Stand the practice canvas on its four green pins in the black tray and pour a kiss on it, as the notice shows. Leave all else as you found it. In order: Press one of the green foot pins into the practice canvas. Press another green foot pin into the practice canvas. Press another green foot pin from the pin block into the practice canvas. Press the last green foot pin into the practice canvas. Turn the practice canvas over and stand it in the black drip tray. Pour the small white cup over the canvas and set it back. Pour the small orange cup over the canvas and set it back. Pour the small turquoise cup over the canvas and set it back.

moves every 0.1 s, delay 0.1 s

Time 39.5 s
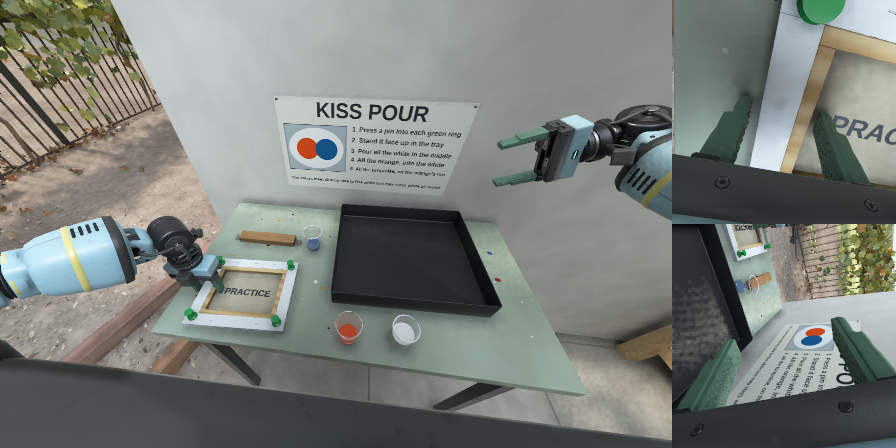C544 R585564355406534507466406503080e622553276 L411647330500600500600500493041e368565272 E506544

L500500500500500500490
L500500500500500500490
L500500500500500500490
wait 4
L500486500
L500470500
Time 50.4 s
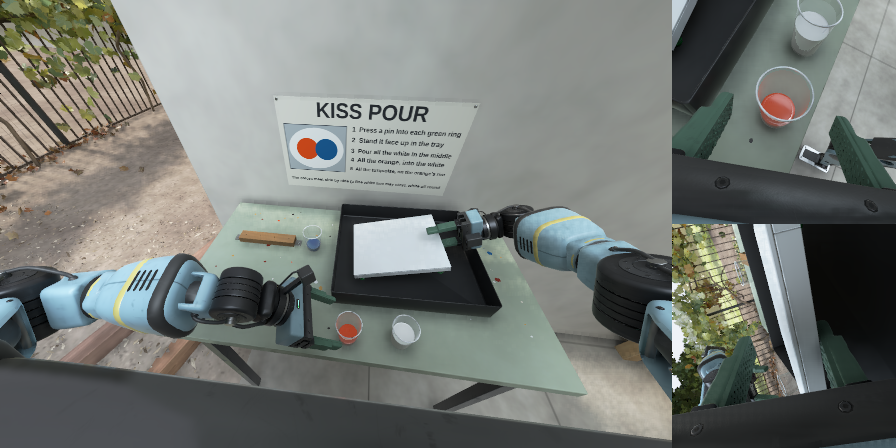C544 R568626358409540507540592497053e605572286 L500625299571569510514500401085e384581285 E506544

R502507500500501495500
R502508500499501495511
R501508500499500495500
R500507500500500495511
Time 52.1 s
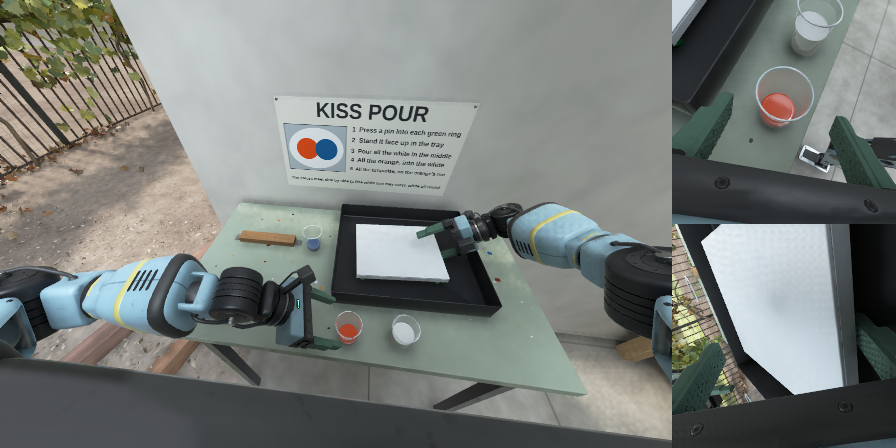C544 R568635358418557506557582496110e606569286 L500624299571569510514500401085e385581285 E506544

R519491498
R525483498
R527476498
R525474496500499500475
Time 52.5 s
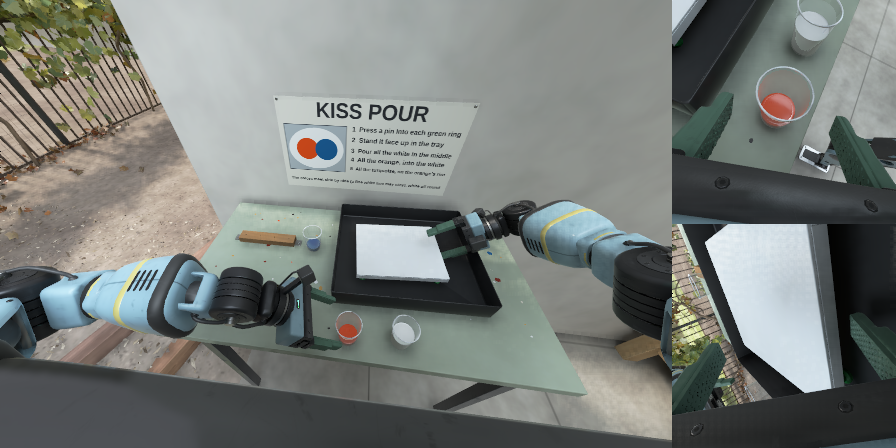C544 R577630357418557506557582496110e609566285 L500624299571569510514500401085e384581285 E506544

R513482492503497499500
R498492486508494498500
R488494479513490498500e527480481
R484493472516486497500
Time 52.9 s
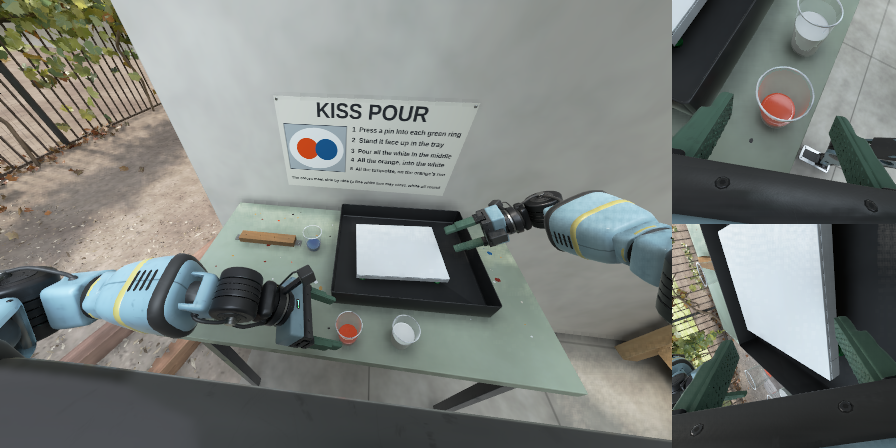C544 R581623353419558506559581507085e619559278 L500625299571569510514500401085e384581285 E506544

R480493465520483496500
R477494460523481495500
R475494457524480495500
R474496454525478495500
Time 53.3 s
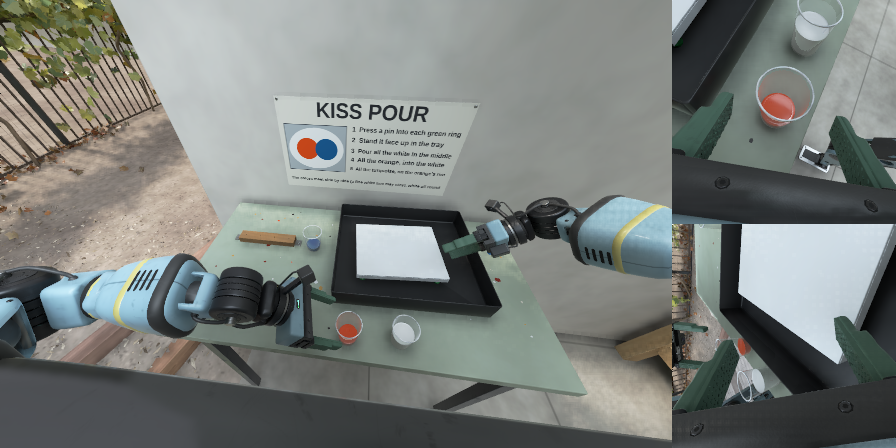C544 R572620337422562504557568547085e631552266 L500625299571569510514500401085e384581285 E506544

R473498453526477495500
R473500454527478495500
R474502455526478495500
R475503456525478495500
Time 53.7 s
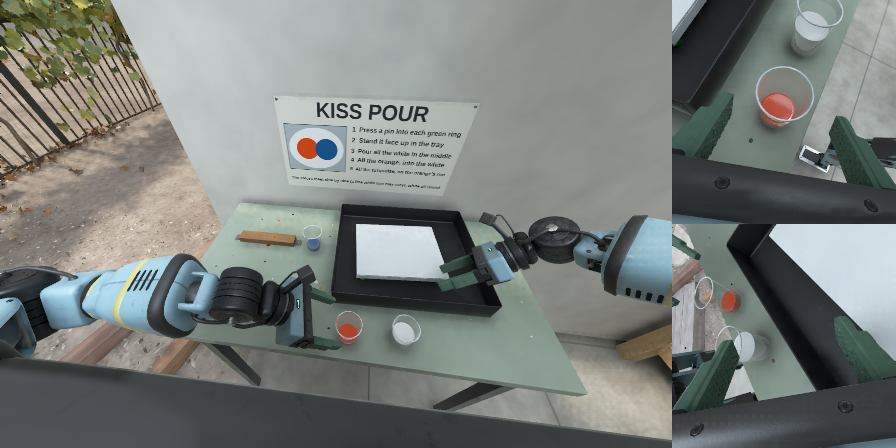C544 R560620317426567505538536585085e638550254 L500625299571569510514500401085e385581285 E506544

R477505460523480495500
R480506467519484496500
R487511478512489498500
R493518488506494499500
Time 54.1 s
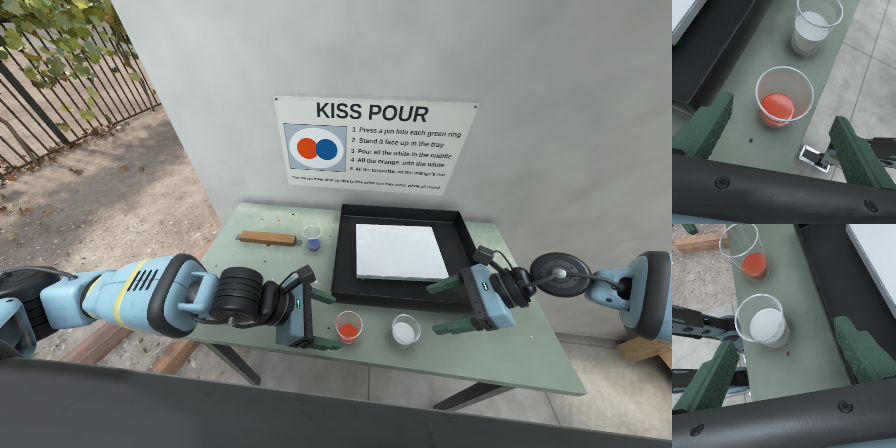C544 R550622301428569507514504599085e640551249 L500624299571569510514500401085e385581285 E506544

R497516495503498500500
hold
hold
R492507497e496498510
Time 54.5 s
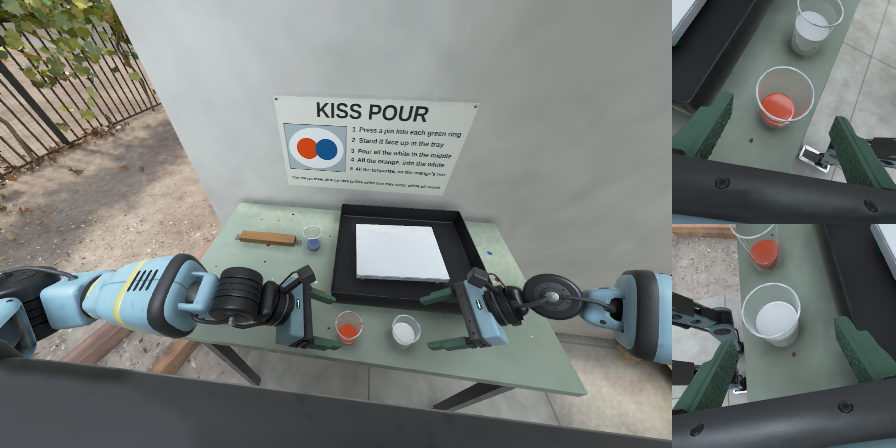C544 R549626299428569508510499599085e640552250 L500624299571569510514500401085e384581285 E506544

R484515495499500499497
R478521496
R477524499500500500497
R481522500
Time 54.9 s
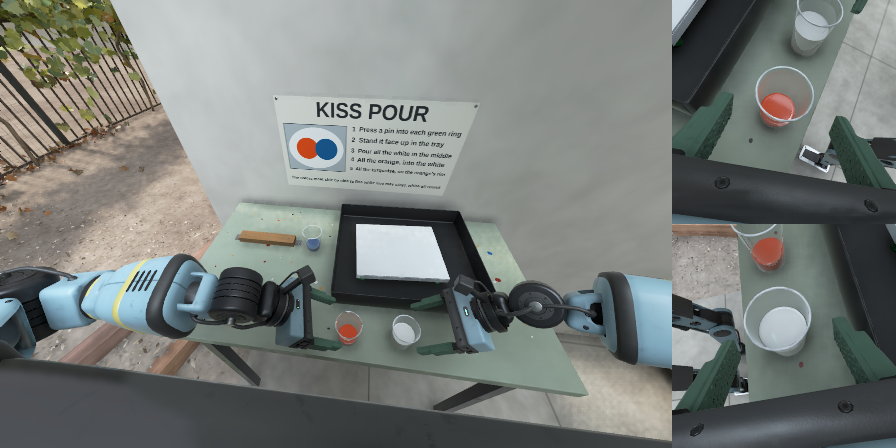C544 R542633297429570507510500599079e635554260 L500624299571569510514500401085e385581285 E506544

R486515501500500500497
R493508500
R498503500
hold
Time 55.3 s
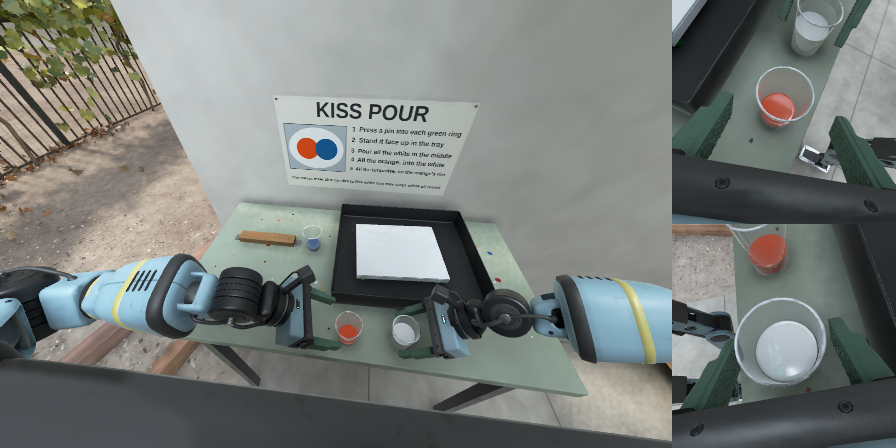C544 R537639297428570507510500599076e631555265 L500624299571569510514500401085e385581285 E506544

R501500500500500500497
hold
R500500500500500500497
hold
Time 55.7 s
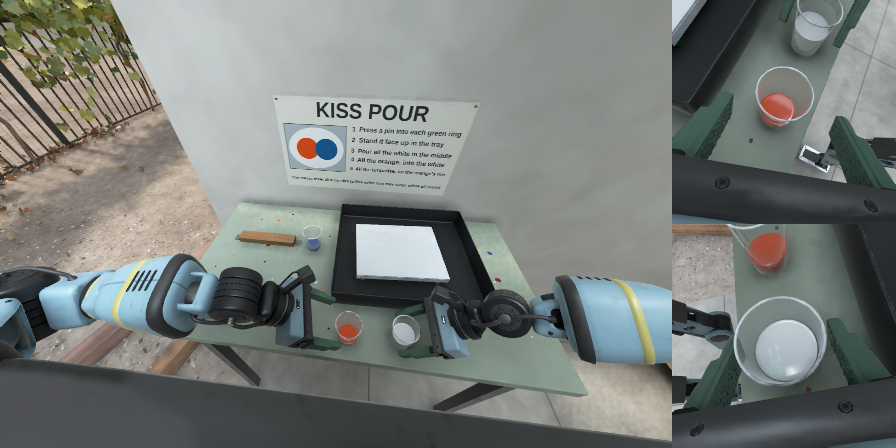C544 R537639297428570507510500599070e631555264 L500624299571569510514500401085e384581285 E506544

R500499500500500500497
hold
R500500500500500500497
hold
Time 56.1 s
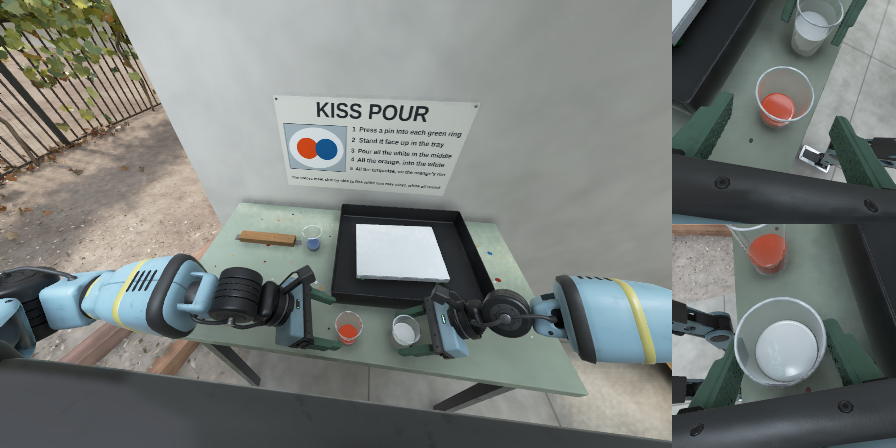C544 R537639297428570507510500599064e631555264 L500624299571569510514500401085e384581285 E506544

R500500500500500500497
hold
R500500500500500500497
hold
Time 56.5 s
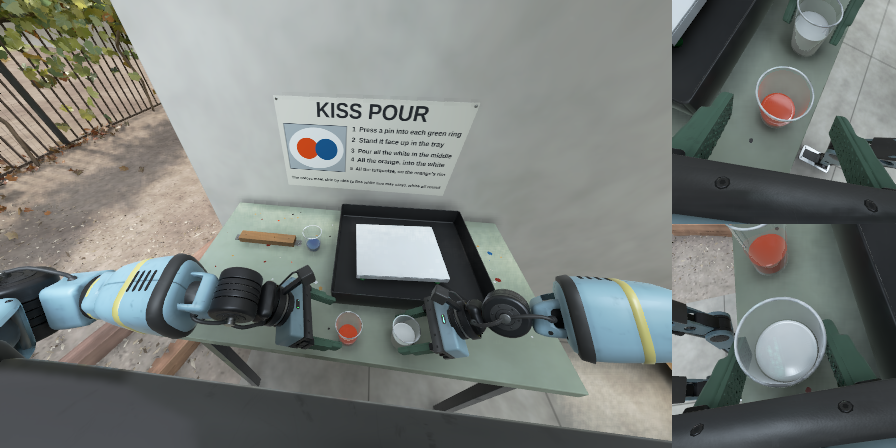C544 R537639297428570507510500599058e631555264 L500624299571569510514500401085e384581285 E506544

R500500500500500500497
hold
R500500500500500500497
hold
hold
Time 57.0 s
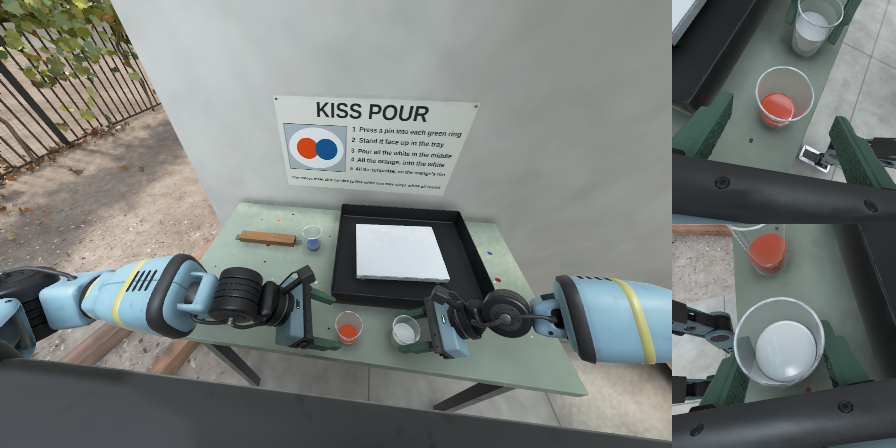C544 R537639297428570507510500599054e631555264 L500624299571569510514500401085e384581285 E506544

hold
R500486500e505496493
R500470501e508489488
R501458504501501500500e508480488
R501453509501503500500e506477490
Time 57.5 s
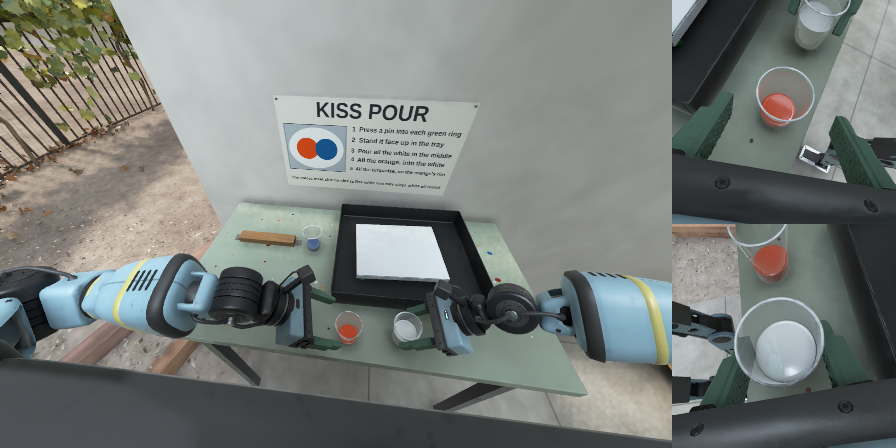C544 R537630298429569508510500599054e634551261 L500624300571569510514500401085e384581285 E506544

R504463526501507500500
R506476544501511500500
R508489553501513500500
R508496557503514500500
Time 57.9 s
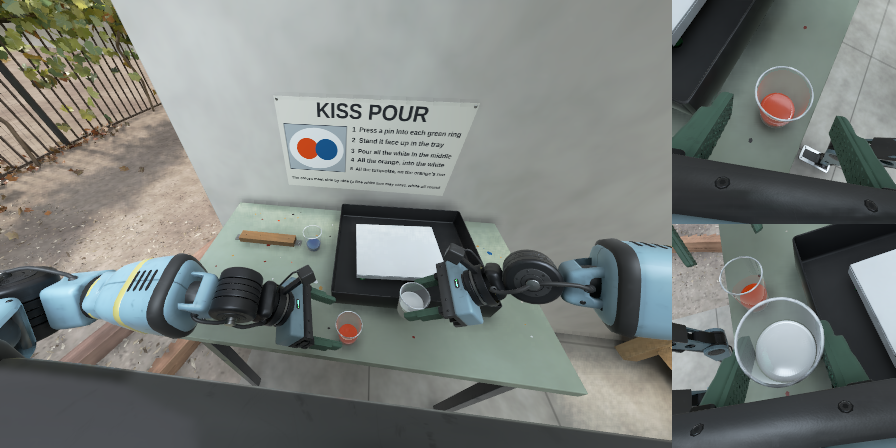C544 R540616315431570520525498597054e633545262 L500624299571569510514500401085e384581285 E506544

R509500557503514500500
R509500557502514500500
R509500557502514499500
R509500557504513499500
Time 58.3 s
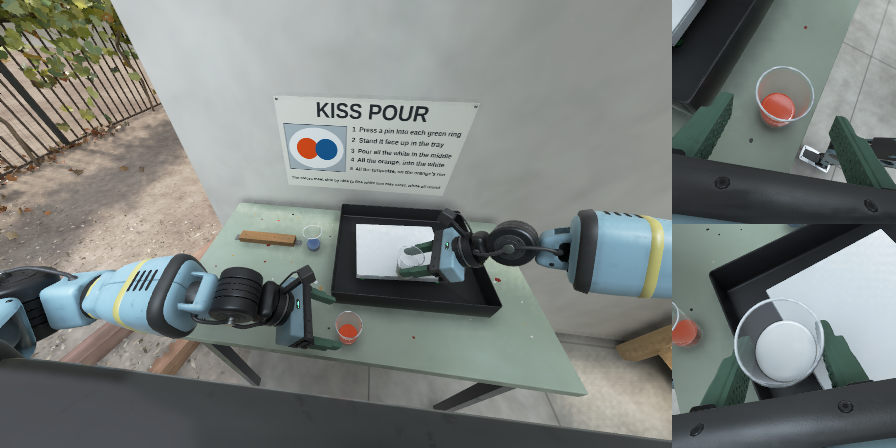C544 R543616337436569534543495590054e626544271 L500624299571569510514500401085e384581285 E506544

R509503556507508499500
R509507554510502497500
R508512550513495495500
R506513543514489495500
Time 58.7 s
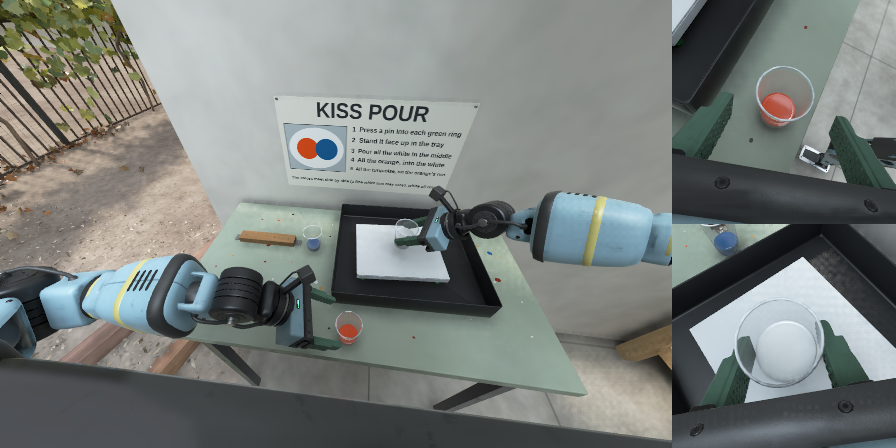C544 R546618361441566547549483585054e619553279 L500624299571569510514500401085e384581285 E506544

R504513531512490496500
R503509520509493497500
R502504509
R501502502502499499500
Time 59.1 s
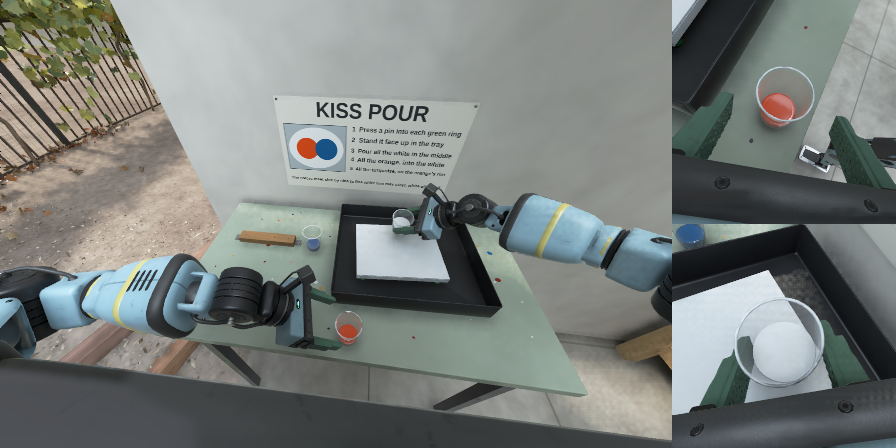C544 R548623373439562549537468587054e614564281 L500624299571569510514500401085e384581285 E506544

hold
hold
hold
hold
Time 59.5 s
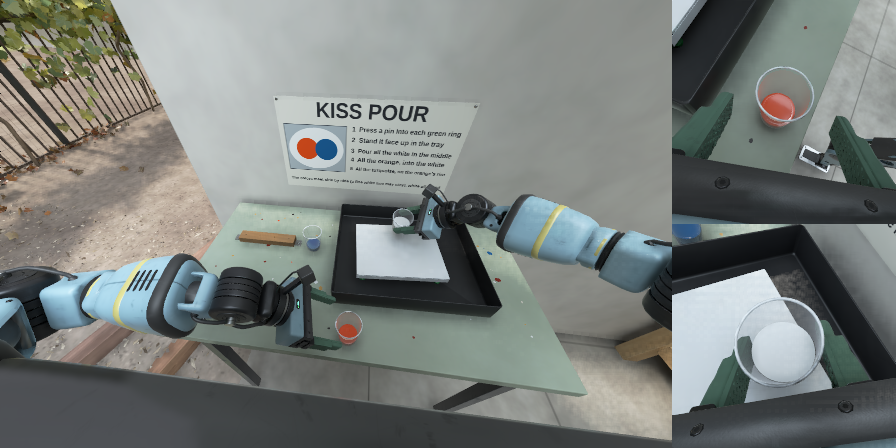C544 R548623373439562549536467587054e614564281 L500624299571569510514500401085e384581285 E506544

R499500501505496498500
R498499502511492495500
R498500502515489493500
R498500502518486492500
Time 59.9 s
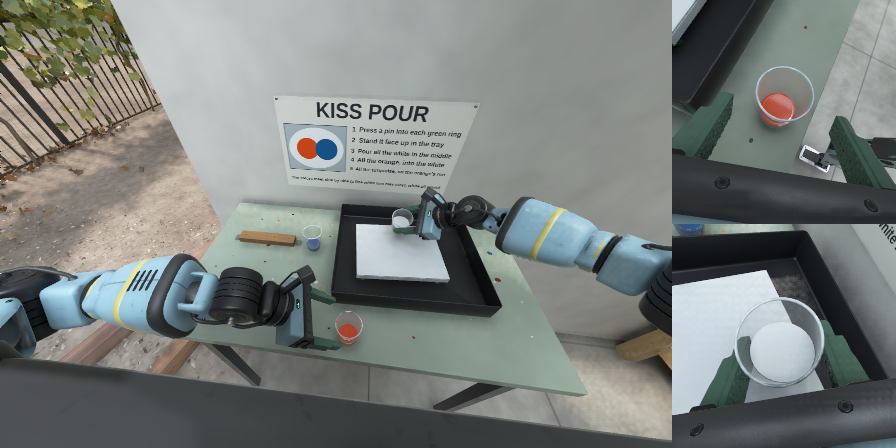C544 R548623374437558551521449583054e614567280 L500624299571569510514500401085e384581285 E506544

R498502501519486492500
R498502501519487492500
R498502501519488492500
R497502500517489492500
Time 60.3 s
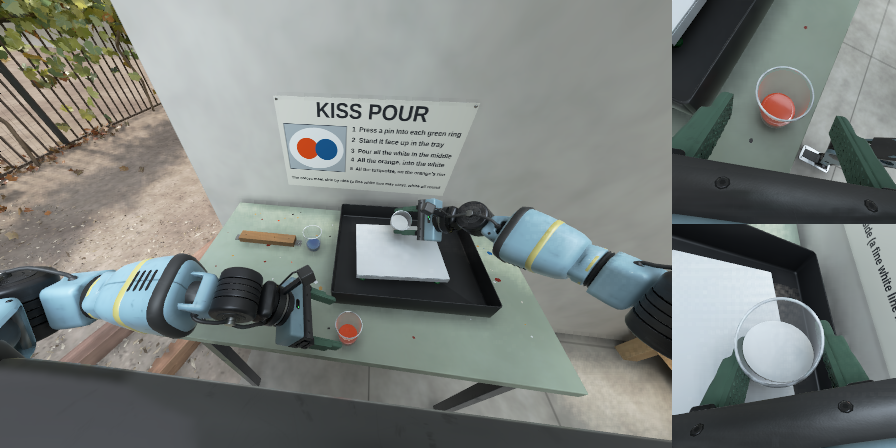C544 R547624375434552554500428570054e614575278 L500624299571569510514500401085e384581285 E506544

R497503499516490493500
R497503499515491493500
R498504499515492493500
R498502499515492493500
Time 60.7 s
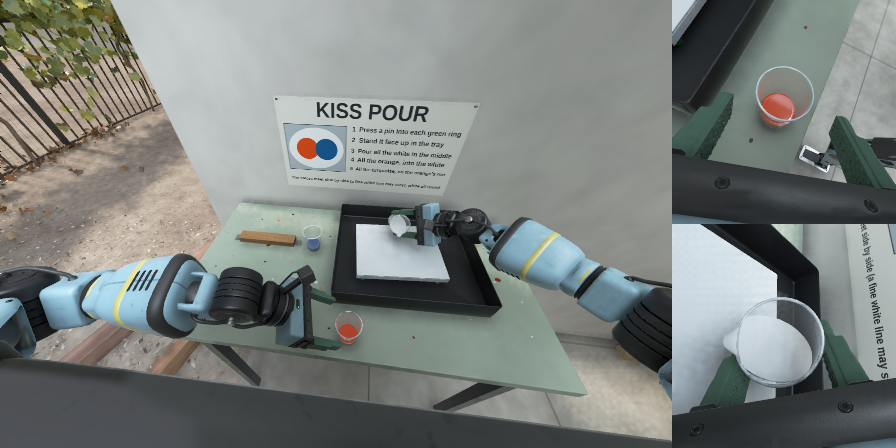C544 R546625374431547556483415550054e613581276 L500624299571569510514500401085e384581285 E506544

R498502498515492493500
R498499498515492493500
R498499497515492493500
R498499497516493493500
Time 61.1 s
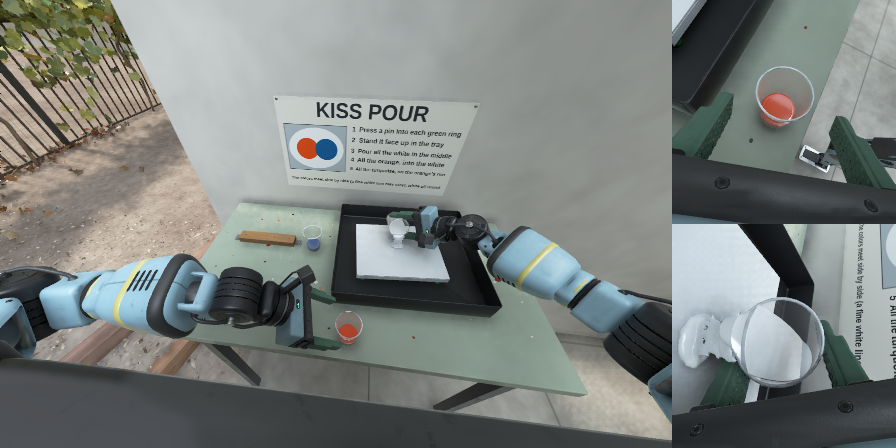C544 R545625373429541557468409526054e613586273 L500624299571569510514500401085e384581285 E506544

R499497497517493493500
R499493497517492492500
R498492496518492491500
R498492495520493490500
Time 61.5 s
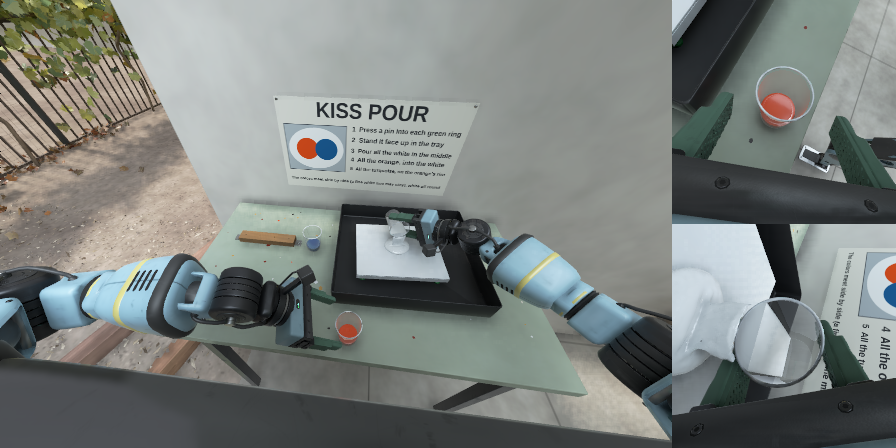C544 R544623372427535559456410497054e613591270 L500624299571569510514500401085e384581285 E506544

R499493495522493490500
R499493494523492489500
R499496493524492488500
R499497494526493488500
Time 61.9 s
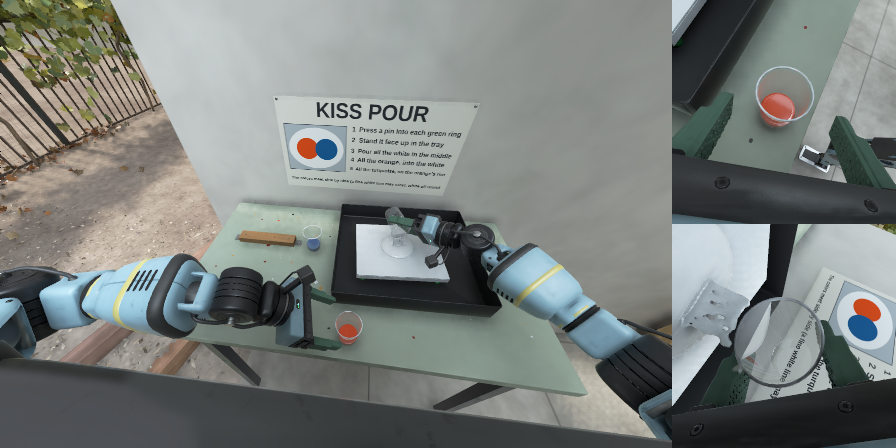C544 R544620369425526561444427462054e612597265 L500624299571569510514500401085e384581285 E506544

R499500494526494488500
R499501494525494488500
R500502495522495489500
R501504496518497491500
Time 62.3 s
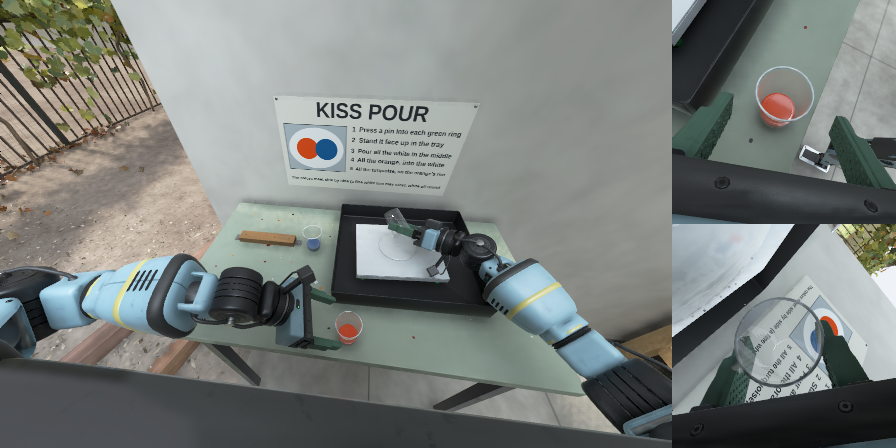C544 R543620367423517562438457435054e608605260 L500624299571569510514500401085e384581285 E506544

R501503498511499495500
hold
hold
hold
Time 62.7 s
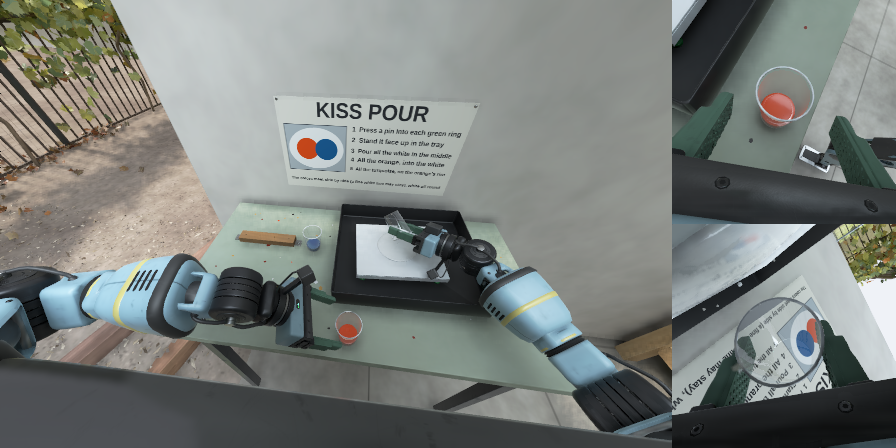C544 R544621366423515563437466430054e607607259 L500624299571569510514500401085e385581285 E506544

hold
hold
hold
hold
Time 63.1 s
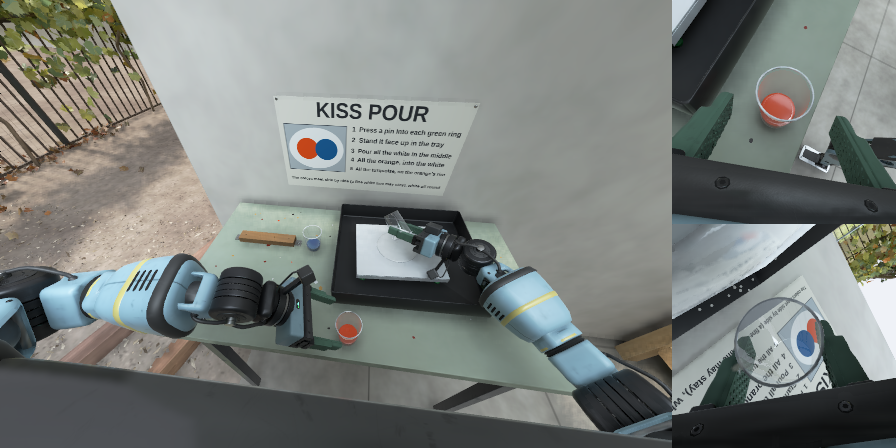C544 R544621366423515562437466430054e607607259 L500624299571569510514500401085e384581285 E506544

hold
hold
hold
hold
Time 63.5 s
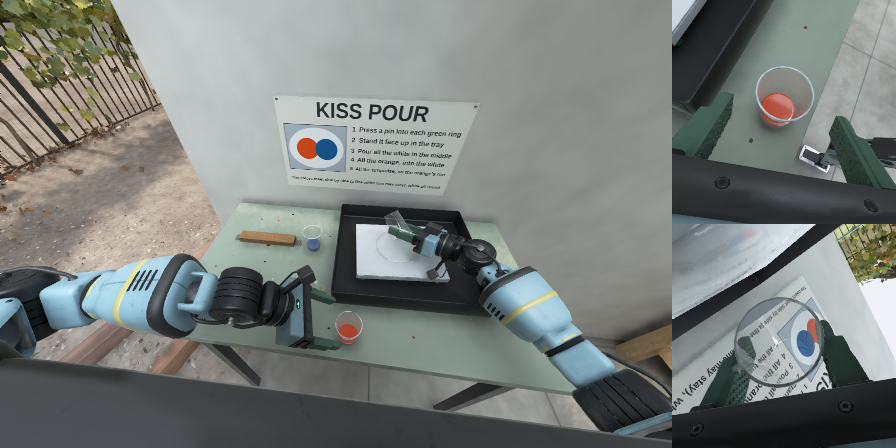C544 R544621366423515562437466430054e607607259 L500624299571569510514500401085e384581285 E506544

R500498502492501503500
R499497504483502508500
R500496506476505512500
R500499507470507515500
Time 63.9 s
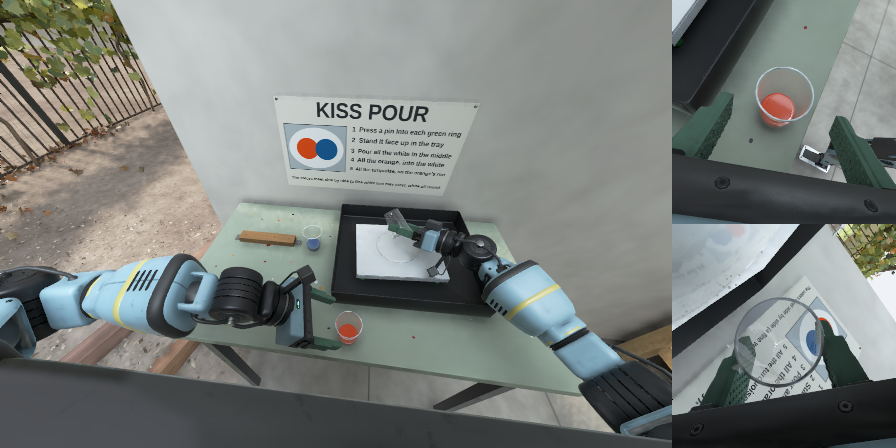C544 R544620368424522562440440448054e610602262 L500624299571569510514500401085e384581285 E506544

R501502508466509517500
R501507509462511518500
R502511509461513519500
R503514509461515519500
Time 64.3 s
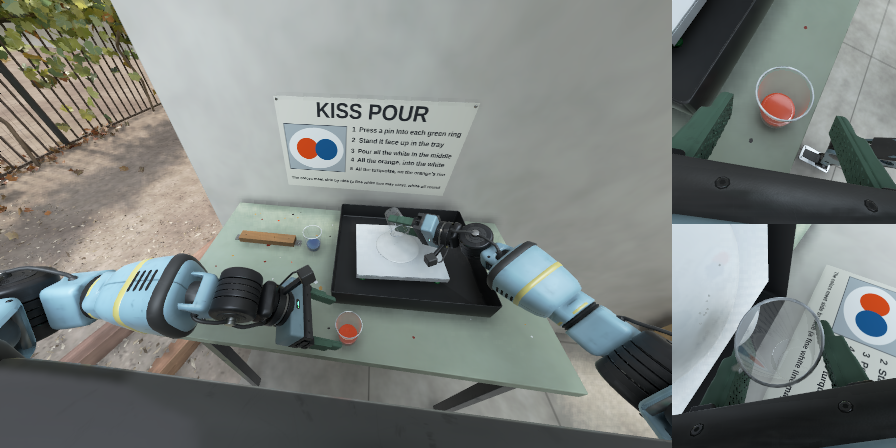C544 R544623372427534559454411494054e613592269 L500624299571569510514500401085e384581285 E506544

R504510507461517518500
R504503506462518518500
R505498504464519517500
R505495502465520516500
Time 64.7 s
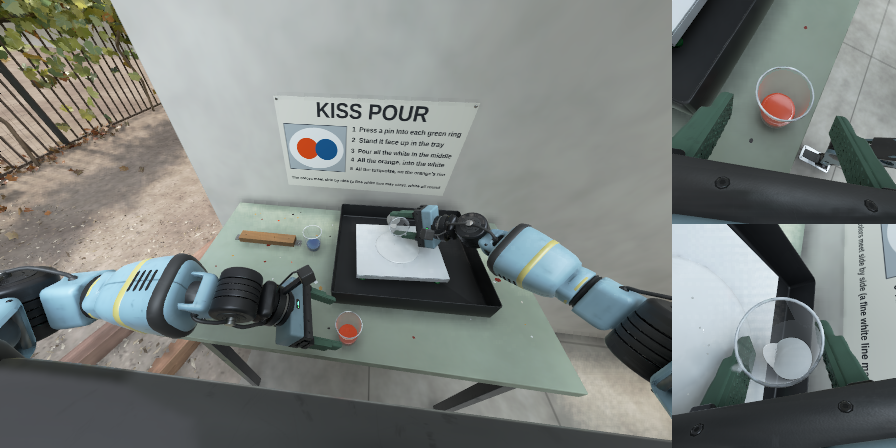C544 R546625374432547555486417553054e613581276 L500624299571569510514500401085e384581285 E506544

R505493501467520515500
R504496499469520514500
R503498498472520512500
R503499497475519511500
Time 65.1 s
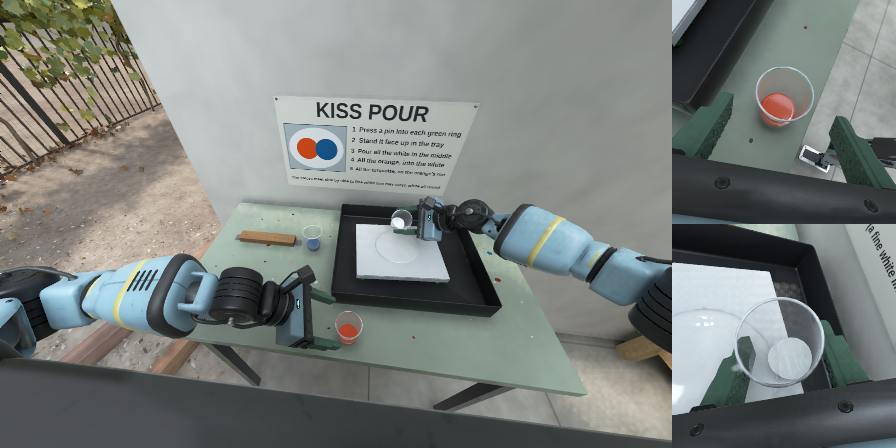C544 R548623374437558551522450584054e614568280 L500624299571569510514500401085e384581285 E506544

R501498493482514508500
R499495489489509505500
R498491483489509504500
R497489476486512505500e510465497
